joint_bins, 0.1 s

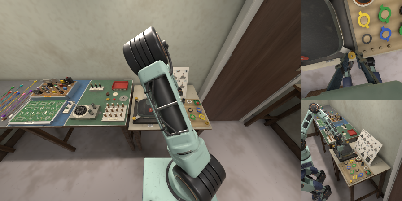R joints -38 44 -43 125 58 35 129, 417 6 77, 0 1 -100, 3 -100 -1, 27. Torso joints 327. Base. Camera -2 135 753, 66 0 -75, 0 -100 0

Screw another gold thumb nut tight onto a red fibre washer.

128 128 128 128 129 128 132 42 128 128 128 128
